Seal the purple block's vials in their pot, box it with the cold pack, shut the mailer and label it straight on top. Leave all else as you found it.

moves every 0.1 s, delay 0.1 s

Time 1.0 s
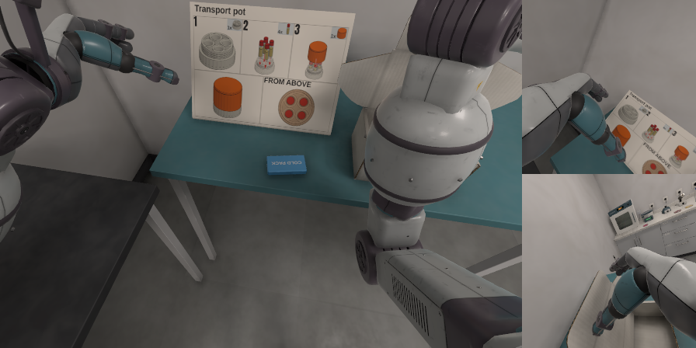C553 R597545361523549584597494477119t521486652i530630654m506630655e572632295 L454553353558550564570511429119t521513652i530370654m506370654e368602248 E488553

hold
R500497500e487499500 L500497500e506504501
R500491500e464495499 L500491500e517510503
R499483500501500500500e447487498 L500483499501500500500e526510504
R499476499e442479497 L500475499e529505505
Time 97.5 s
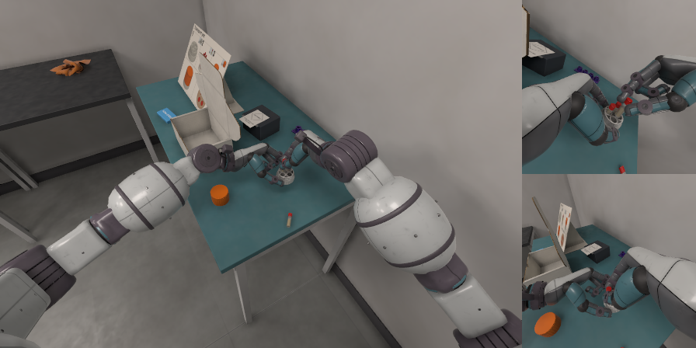C548 R521628377445581517529499596000t521545653i524572655m509555578e613634263 L521645381580550468463500407032t521478653i522408654m509444578e391624289 E507548

R501511499
R500508500
hold
hold
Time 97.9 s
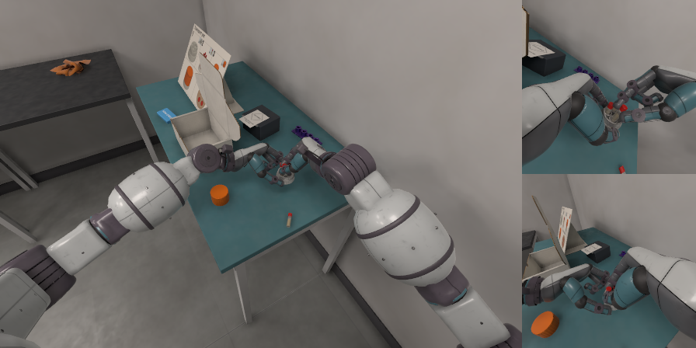C548 R521632377443580520529496596000t521545653i524572655m509555578e613636258 L520645381580550468463500407032t521478653i522408654m509444578e390624289 E507548

hold
hold
R500499500t502506499i501495499
R500498500t500501500i500499500
R500496500t500499500i500501500
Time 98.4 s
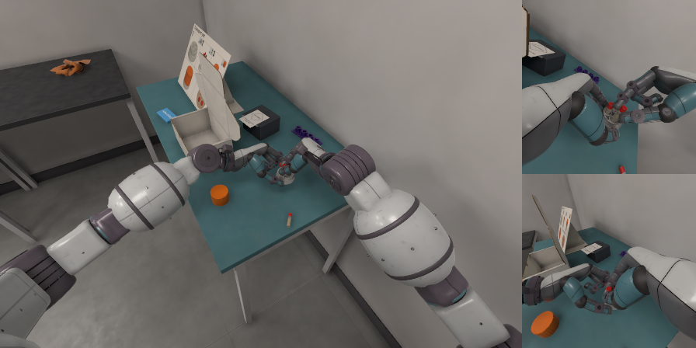C548 R521632377443580520529496596000t521545653i524572655m509555578e613636258 L520645381580550468463500407032t521478653i522408654m509444578e390625289 E507548

R500496500
R500494501t500500499i500501499
R500491500500499499500t500499500i500501500
R501484500500494497500t500495500i499505500m500500501
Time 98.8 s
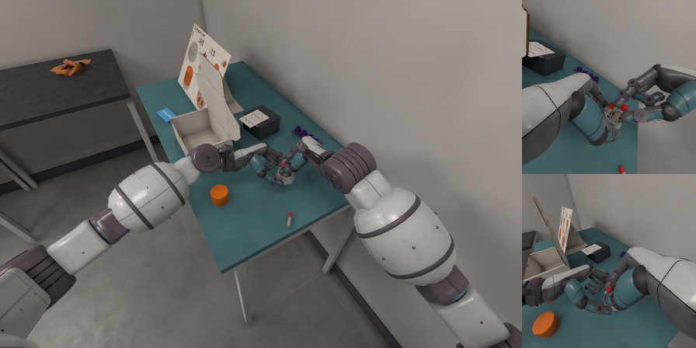C548 R521631377443580520529497596001t520543653i524573655m509555578e613636259 L521645381580550468463500407032t521478653i522408654m509444578e390625289 E507548

R503479498500489495500t501492500i499508500m500500502e520478519
R506481492499484493500t501494500i499506500m500499508e528472517
R509486483499481491500i500502500m500499506
R512491473499478489500m500499509
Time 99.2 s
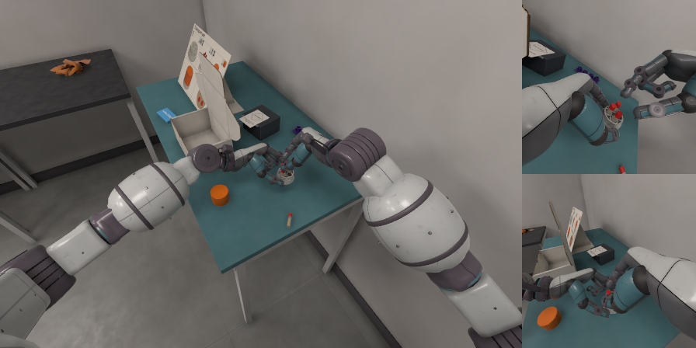C548 R522624375447583513516495599011t521536653i523581655m509555581e619629264 L521645381580550468463500407032t521478653i522408654m509444578e391624288 E507548

R513494465499475488500m500500506 L498500498
R514496460498474488500m500500506 L491499492
R514495462498475489500 L481498484
R510496468498479491500m500500502 L471497476
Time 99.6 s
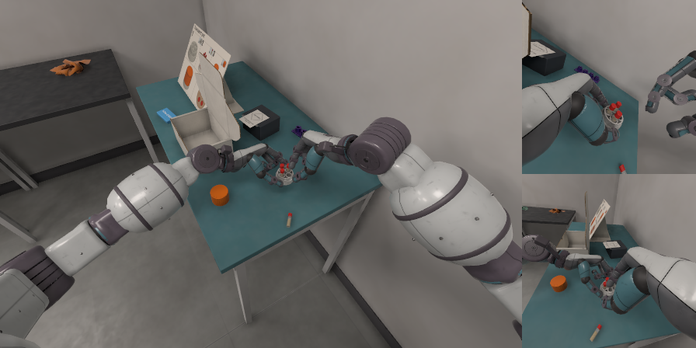C548 R528622362460592497483496598011t521535653i523580655m509554591e633617264 L519645380580550468463500407032t521478653i522408654m509444578e389624288 E507548

R506498477499485493500 L465496471
R503499487499491496500 L461495471
L460495473
L458494478t504465491
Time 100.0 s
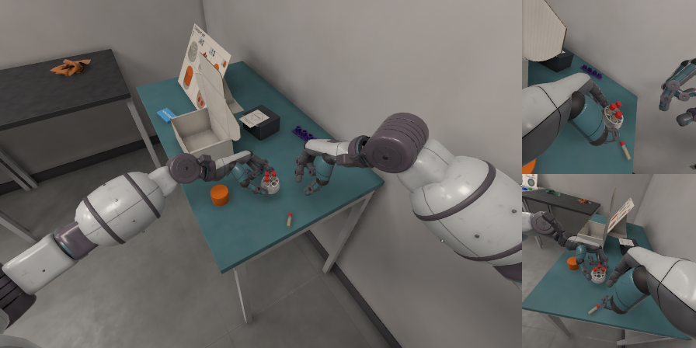C548 R532621352471595489462499593011t521535653i523580655m509554592e640611263 L506643369580550469464500407032t521478653i522408654m509444578e376620277 E507548

L457492483e467478476
L455490490
L454489497
L453488502
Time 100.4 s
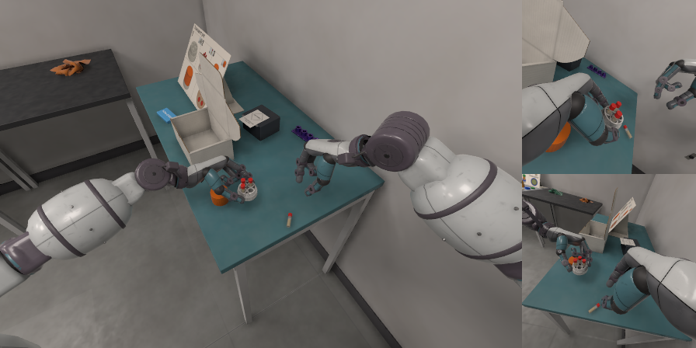C548 R532621351471595488461500592011t521535653i523580655m509554592e640610264 L489640361580550469464500407032t522478653i522408654m509444578e362612266 E507548

L455488505
L463490505
L474493504
L486496502
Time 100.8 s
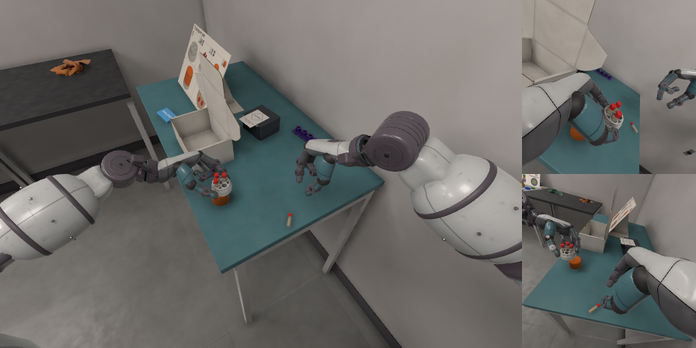C548 R532621351471595488461500592011t521535653i523580655m509554592e640610264 L471636363580550468463500407032t522478653i522408654m509444578e355605260 E507548

hold
hold
hold
Rt500499500i499503501
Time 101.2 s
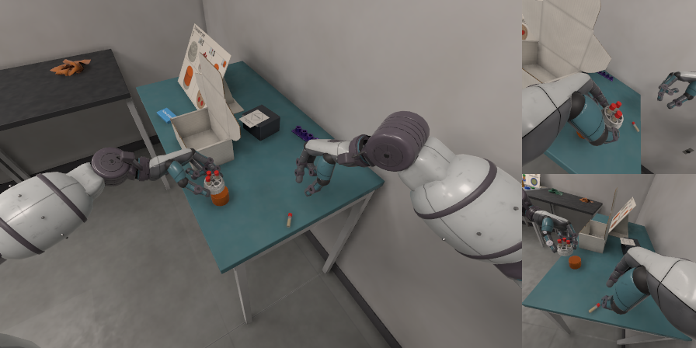C548 R532621351471595488461500592011t521535653i523580655m509554592e640610264 L468635363580550468463500407032t522478653i522408654m509444578e354604259 E507548

Rt500489502i498515503
Rt500471502i498528502
Rt501463500i499539498
Rt500464497i500531496
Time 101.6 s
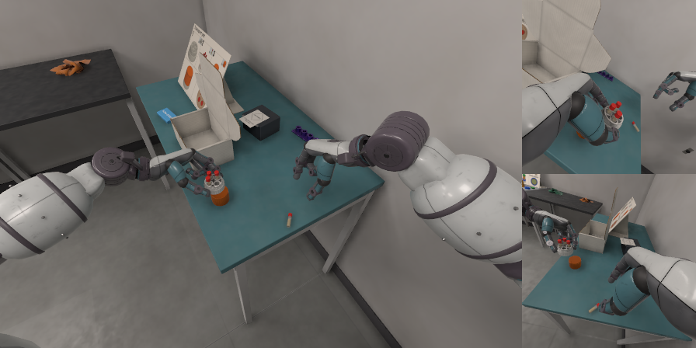C548 R532621351471595488461500592041t521516656i521602658m509554593e640610264 L468635363580550468463500407032t522478653i522408654m509444578e354604259 E507548

Rt500477496i500520496
hold
hold
hold
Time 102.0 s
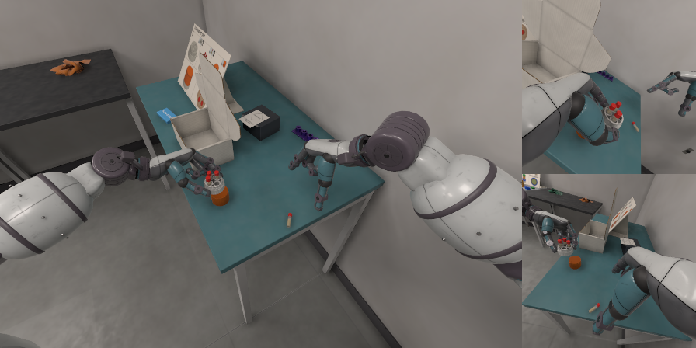C548 R532621351471595488461500592083t521487652i521628653m509554593e640610264 L468635363580550468463500407032t522478653i522408654m509444578e354604259 E507548

hold
hold
R497503507500494500500t500505501i500499500
R495508513499486501500t500509501i500496501
R494514517498480501500t500512501i500493501
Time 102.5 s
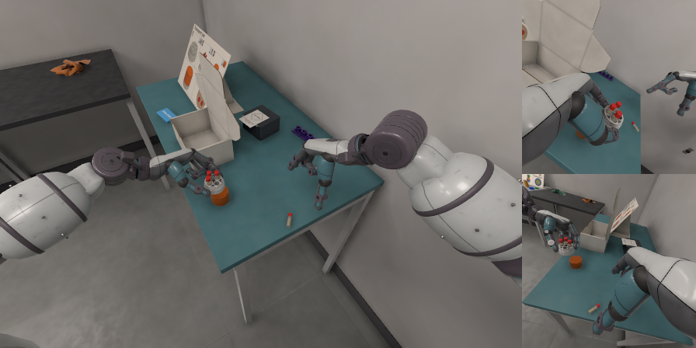C548 R530622354472595485453500588076t521492653i521623655m509554593e638610267 L468635363580550468463500407032t522478653i522408654m509444578e354604260 E507548

R494520516498476501500t500511501i500494500 L499501501
R495528514498471502500t500511500i500494499
R495535511498467502500t500511500i500497498
R496539510498465502500t500510499
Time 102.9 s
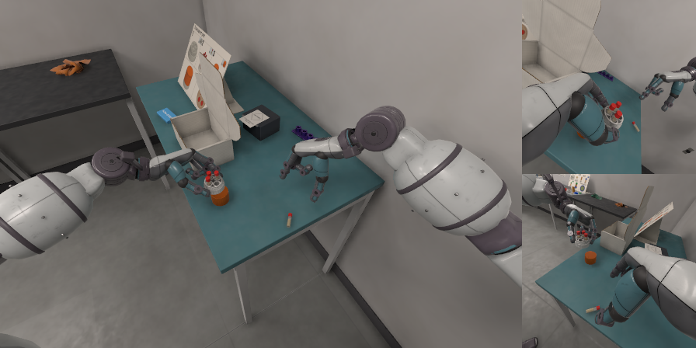C548 R529631358478594474427501568058t521504653i521612657m509554593e634610273 L467635363580550468463500407032t522478653i522408654m509444578e354604259 E507548

R495541509498465502500t501510494i500497499
R495542507498468502500t502511486i500494499
R495541503499474502500t502510483i500491496
R497534499499485501500t502506487i501490490
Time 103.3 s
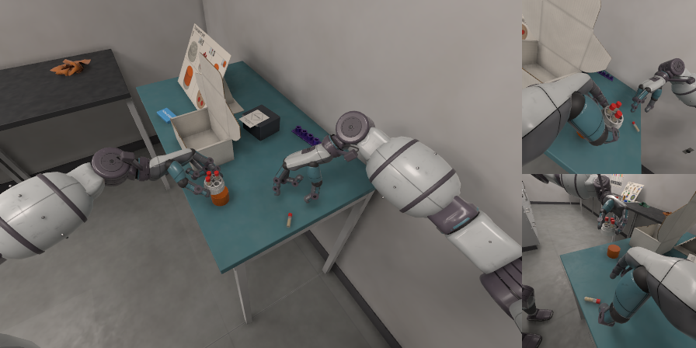C548 R527649361490593464403500524038t523521640i522605653m509554593e620613285 L468635363580550468463500407032t522478653i522408654m509444578e354604259 E507548

R499525496t501506493i502490486
R500512496501499499500t500506497i502491485
Ri502491491
R500500500i500500501
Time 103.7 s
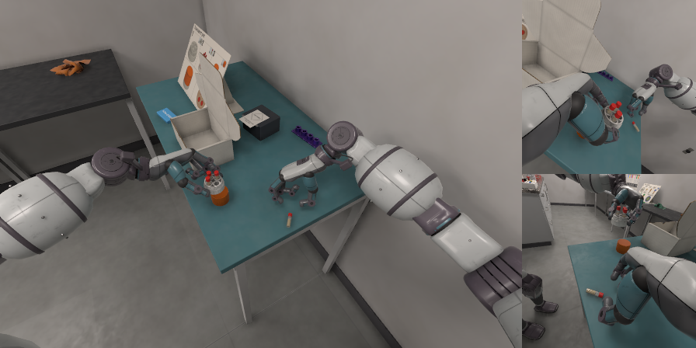C548 R527656360493593463402500519025t524527633i524592637m509554593e618615285 L467635363580550468463500407032t522478653i522408654m509444578e354604260 E507548

Rt500503499i499501504m500500497
Rt500497500i500499498m500500501
Rt500500501i501498495m500500501
Rt500500501
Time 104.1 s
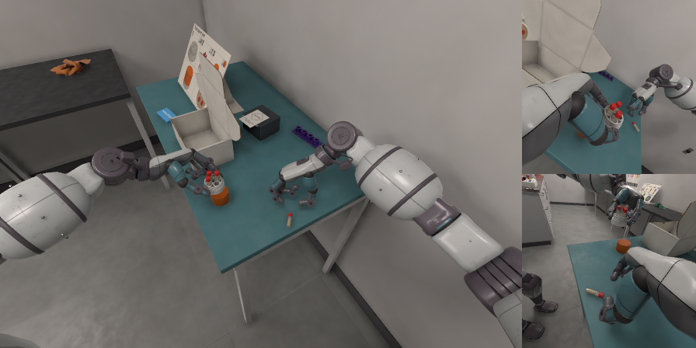C548 R527656360493593463402500519024t524528633i524590637m509554592e618615285 L467635363580550468463500407032t522478653i522408654m509444578e354604259 E507548

Ri500498499
R499505497t500500499i500497500m500500499
R498515492t500502500m500501500
R497522489500499500500t500504500i500496501
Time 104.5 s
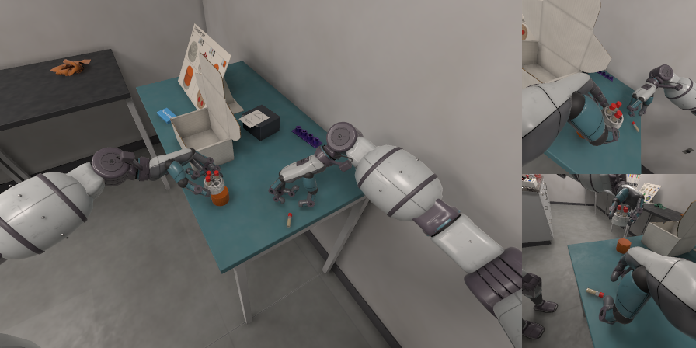C548 R527657359493593463402500519022t524529633i525588635m509554592e618615285 L467635363580550468463500407032t522478653i522408654m509444578e354604259 E507548

R497522490i500495500m500500501
R497518493500499500500t500503500
R499515495t500502500
R500510498t500498500i500499500
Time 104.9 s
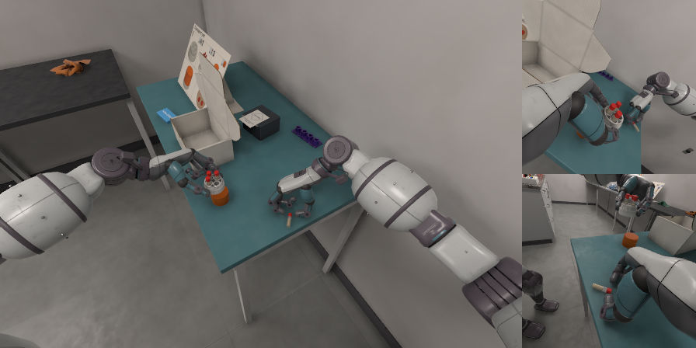C548 R525666356493593463402500518015t524533633i526583635m509554593e617619282 L467635363580550468463500407032t522478653i522408654m509444578e354604259 E507548

Rt500500499i500497499m500500498
Ri500499500m499500500
R500502500i500499500
Rt500503500i500497499m500500498
Rt500505499i501495498m501499496
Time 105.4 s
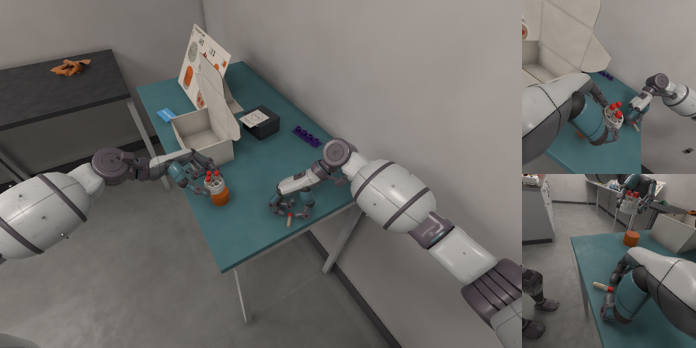C548 R526667356493593463402500518014t525533632i526581634m508554593e617619281 L467635363580550468463500407032t522478653i522408654m509444578e354604260 E507548

R500501500t500505499i501495498
R500500500t500505499i501496499m500500496
R500499500i500497500m500500496
Rt500503500m500500496
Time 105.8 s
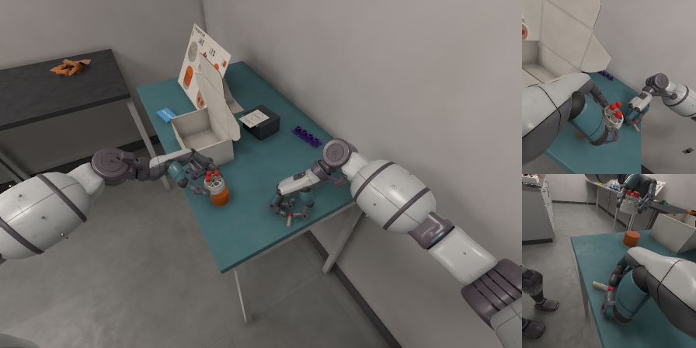C548 R526667355493593463402500518005t525539631i527575633m509554587e617619281 L467635363580550468463500407032t522478653i522408654m509444578e354604259 E507548

Rt500503500i500497500m500500496
Rt499498502i499502502m500501507
Rt499501502i500499502
Rt499503502i500498502
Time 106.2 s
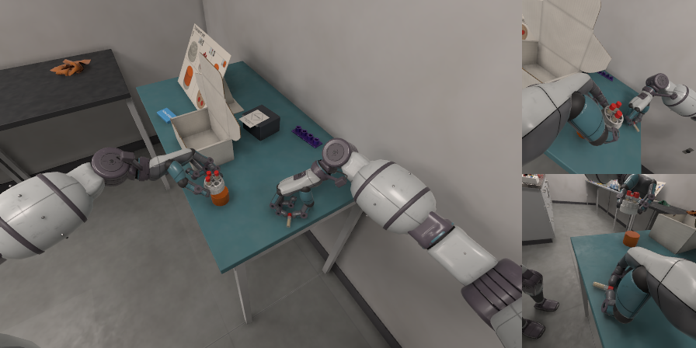C548 R526667356493593463402500518003t524541632i527574634m509554588e617619281 L467635363580550468463500407032t522478653i522408654m509444578e354604259 E507548

Rt500505501
Rt500505500i500496500
Rt500500499i500499499
R500500500t500502498i501497498m500500498
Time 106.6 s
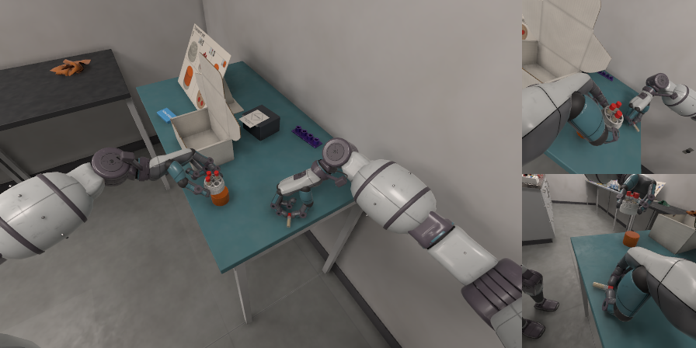C548 R526667356493593463402500518000t524544633i527572636m509555592e617619281 L467635363580550468463500407032t522478653i522408654m509444578e354604259 E507548

Rt500504498i501495497m500499496
Rt501505498
Rt501505498i501495498m500500496
Rt501506498i501495498m500500496
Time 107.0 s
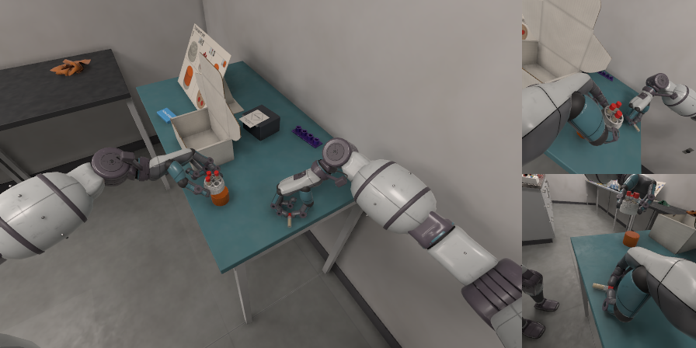C548 R526667356493593463402500518000t524544632i527571635m509554589e617619281 L467635363580550468463500407032t522478653i522408654m509444578e354604259 E507548

Rt501505498m500500496
Rt501503499i500498499m500500496
Rt501502499m500500496
Rm500501497
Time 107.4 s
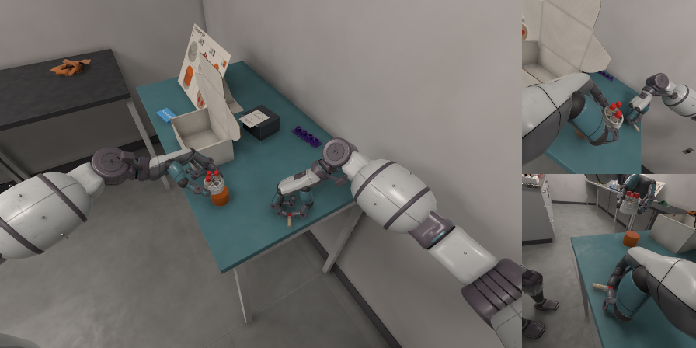C548 R526667356493593463402500518000t524544633i527571635m509554583e617619281 L467635363580550468463500407032t522478653i522408654m509444578e354604259 E507548

Rm500501499
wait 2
R500499500502500500500
R500496499504500500500
R500495499505500500500
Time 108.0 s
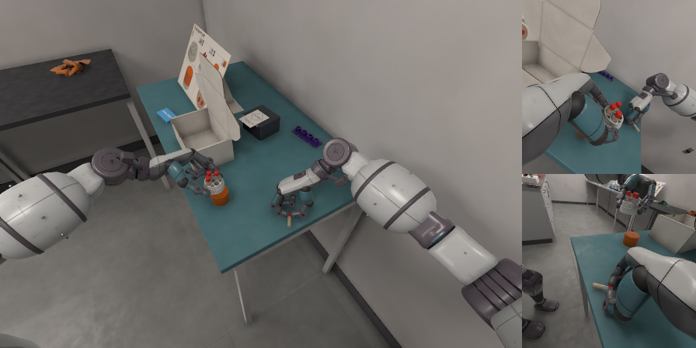C548 R526667356493593464402500518000t524544633i527571635m509555582e617619281 L467635363580550468463500407032t522478653i522408654m509444578e354604259 E507548

R500494499505500499500
R500495499505500499500
R499494499505500500500
R499493499507500500500
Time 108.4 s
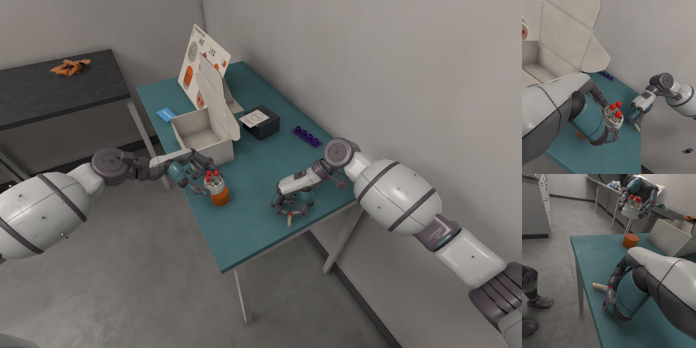C548 R526664356494596472402499518000t525544633i527571635m509555582e620619279 L467635363580550468463500407032t522478653i522408654m509444578e354604259 E507548

R499491500509500499500
R499488501513500499500
R497486502516500499500
R497485502517500499500
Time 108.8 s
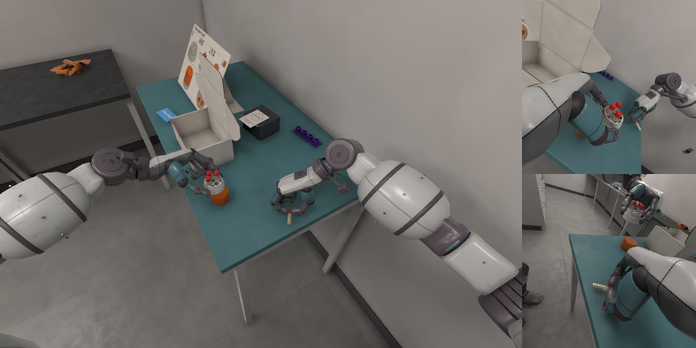C548 R525660356495599486402498518000t525544633i527571635m509555582e624618275 L467635363580550468463500407032t522478653i522408654m509444578e354604259 E507548

R497484502517500499500
R497485502517500499500
R497486502518500499500
R496485502518500499500
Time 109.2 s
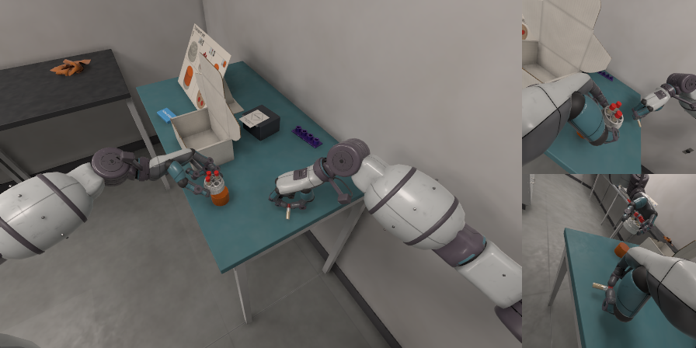C548 R524654358497599510402495517000t525544633i527571635m509555582e628618271 L467635363580550468463500407032t522478653i522408654m509444578e354604259 E507548

R495484502518499499500t500502499m500500501
R490483501518494502500
R483481500517489504500
R477479500516484507500
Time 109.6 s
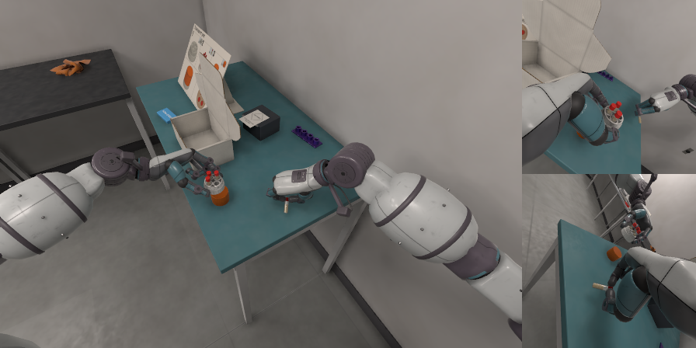C548 R522648360496595531401492513000t525544633i527571635m509555582e631618267 L467635363580550468463500407032t522478653i522408654m509444578e354604259 E507548

R473478499514480508500
R471479499513478509500t500503499i501497499m500500499
R471479500513478509500t500504499i501496499m500500498
R471480500513478510500i501496498
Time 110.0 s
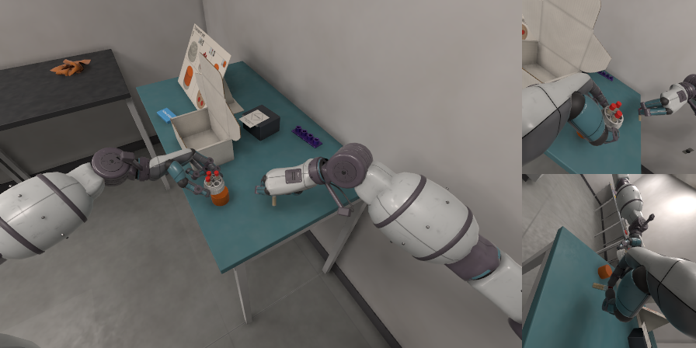C548 R510639360477585547403482484000t525544633i527571635m509555582e630617269 L467635363580550468463500407032t522478653i522408654m509444578e354604259 E507548

R471479500513478510500t500505498i500495498m500501498
R471479500513478509500
R471479501513478509500i501495497m500500498
R471479501513478509500t500506498i501494497m500500499
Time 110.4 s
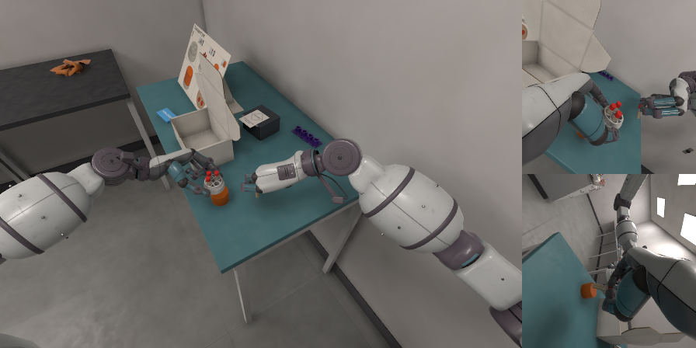C548 R498630360451571550416476452000t524544633i527571635m509556580e624619274 L467635363580550468463500407032t522478653i522408654m509444578e354604259 E507548

R471479502513478509500
R471479502513478509500
R470480502513478508500
R470480502512479508500
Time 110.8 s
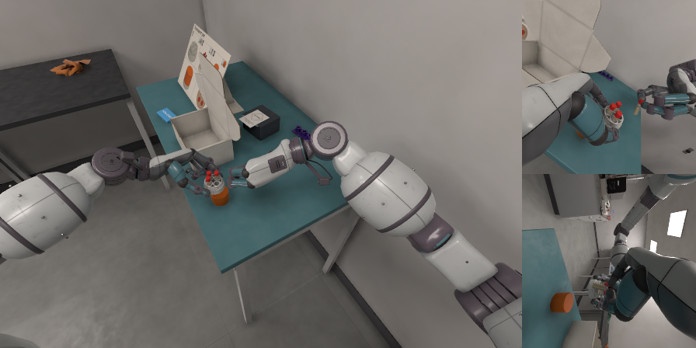C548 R485621360428555543438478425000t524545633i527571635m509556579e613622281 L467635363580550468463500407032t522478653i522408654m509444578e354604259 E507548

R471481502512480508500
R477490502510484507500
R483500502507488505500
R490512501504493502500t501506497
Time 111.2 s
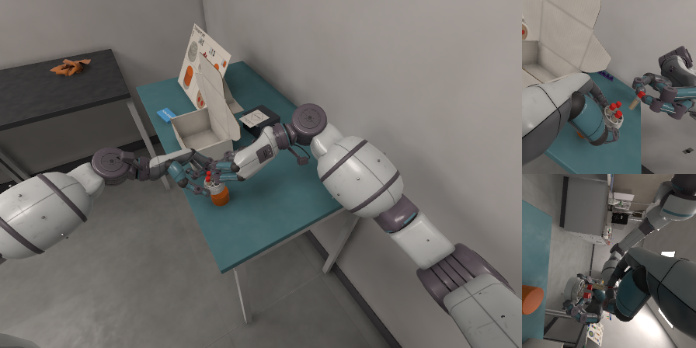C548 R473613360413540529463487408000t524545633i527571635m509556579e599622291 L468635363580550468463500407032t522478653i522408654m509444578e354604259 E507548

R496517500t501504498i501496498
R500514499t500503499i500497499e501502497
R501507500m500499502
Rm500499503
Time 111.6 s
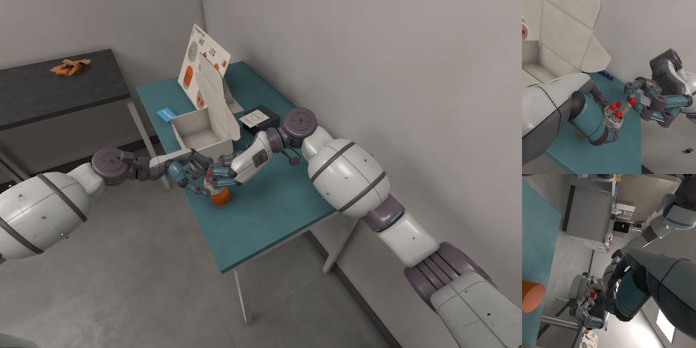C548 R470618360410537524470489405000t524545633i527571636m509556579e595624291 L467635363580550468463500407032t522478653i522408654m509444578e354604259 E507548

Ri501497498
Lt502465491
hold
hold
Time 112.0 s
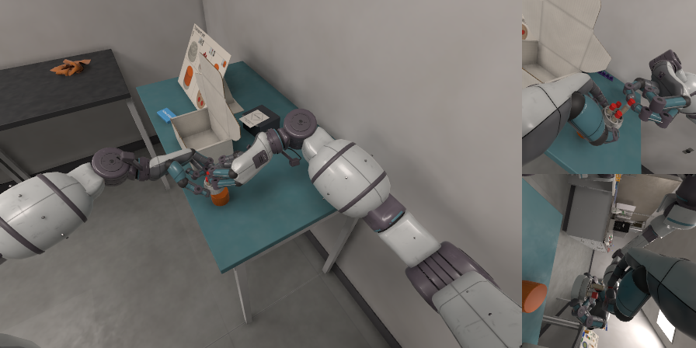C548 R471618360411537525469490405000t524545633i527571636m509555582e596623292 L467635363580550468463500407032t522478653i522408654m509444578e354604259 E507548

R502503499
R504507498
R504510498
R502509499
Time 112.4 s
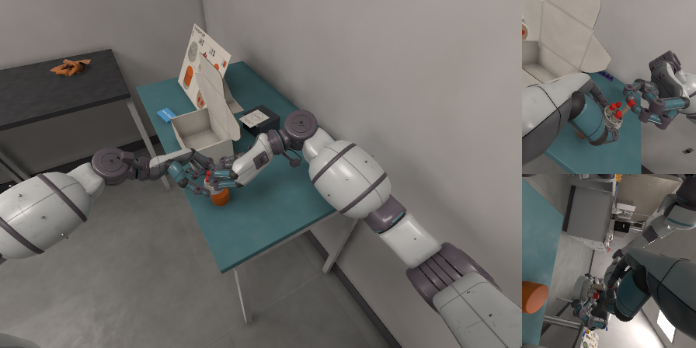C548 R472620360411537525469489405000t524545633i527571636m509555582e596624290 L467635363580550468463500407032t521478653i522408654m509444578e354604259 E507548

R500506500
hold
hold
hold
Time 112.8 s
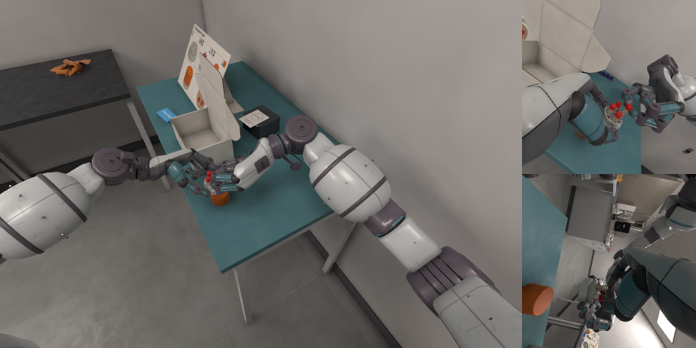C548 R472622360411537525469489405000t524545633i527571636m509555582e596625290 L468635363580550468463500407032t521478653i522408654m509444578e354604259 E507548

R500502500
R500503501
R500503500
R500501500
hold
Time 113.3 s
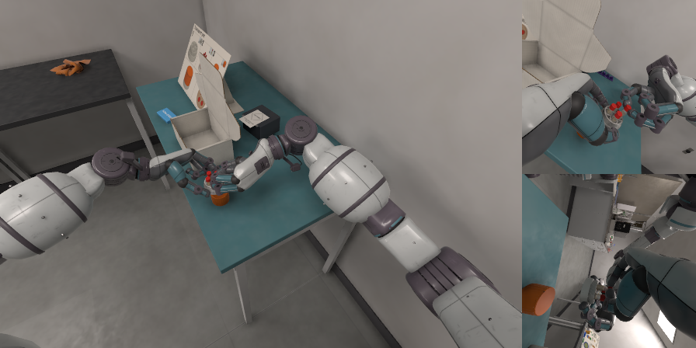C548 R472623360411537525469489405000t524545633i527571636m509555582e596625290 L468635363580550468463500407032t521478653i522408654m509444578e354604259 E507548

hold
R500499500t500501499i500498499
R500498500t499500500i500499500
R500496500t500499500i500501500
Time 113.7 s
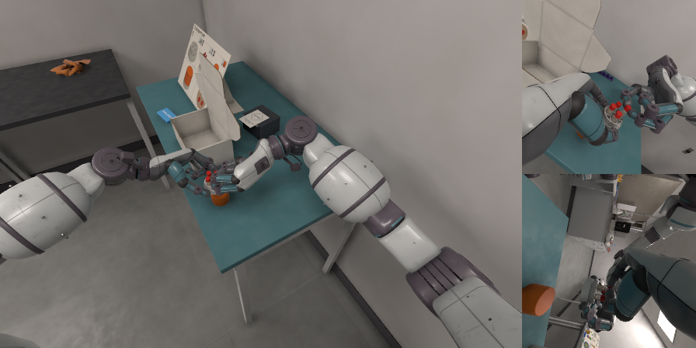C548 R472623360411537525469489405000t524544633i527571636m509555582e596625290 L467635363580550468463500407032t521478653i522408654m509444578e354604259 E507548

R500495500t500499500
R500494500t500499500i500502500
R501491500t500498500i500502500
R504483500499501500500t500495500i499505500m500499504 Lt504465491
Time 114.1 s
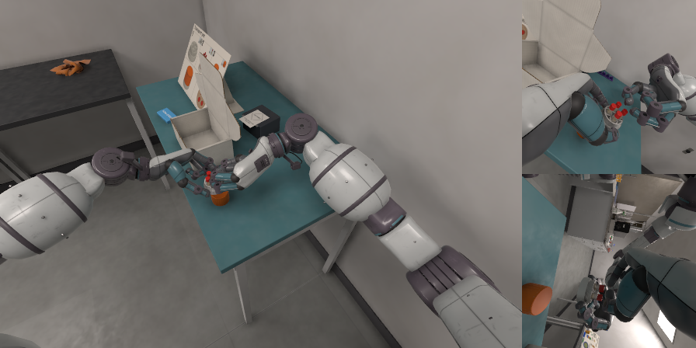C548 R472621360411537525469489405001t524543634i527573636m509555582e596625290 L467635363580550468463500407032t521478653i522408654m509444578e354604259 E507548

R508477499497504499500t501492500i499508500m500500507e512492502
R513477498492511498500t501494500m500500508e521494494
R519482497486518496500t500497500m500500506e529496485
R524485497481524495500m500500504e536497479
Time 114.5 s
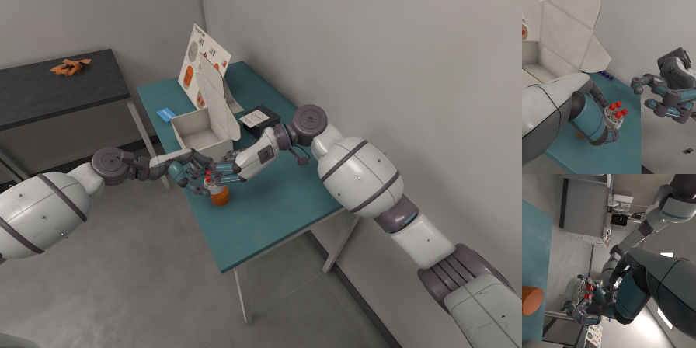C548 R476613359414542531460483410011t524536633i526580636m509554589e601622290 L468635363580550468463500407032t521478653i522408654m509444578e354604259 E507548

R527484498479528495500e542491479
R527484498478530494500
R526484498477530494500m500500501
R525486499478529495500
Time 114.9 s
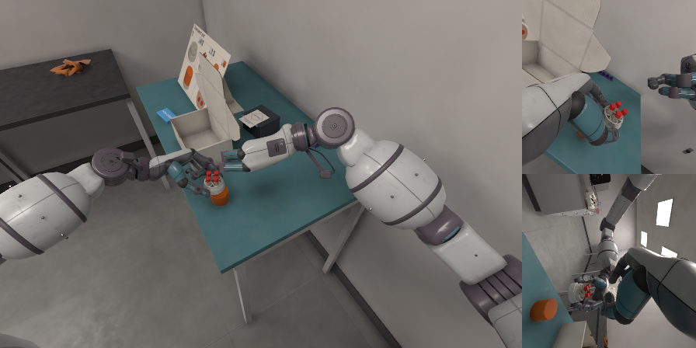C548 R487607359435561546427466441011t524536633i526581636m509554592e616618283 L467635363580550468463500407032t521478653i522408654m509444578e354604259 E507548

R525491500479529495500e527484490
R525494500479529495500e512497490
R525496501478529494500e505501493
R526500502477530494500e504498498 L498492501
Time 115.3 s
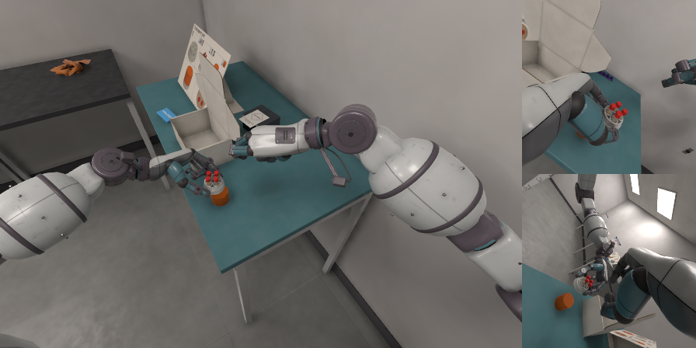C548 R499605359463581544408462493011t524536633i526581636m509554593e627612278 L467635363580550468463500407032t521478653i522408654m509444578e354604259 E507548

R527503503477531493500e503494503 L495480502
R528507503476531493500 L492465504
R528508503476531493500 L490453505
R528510504477531493500 L491454504
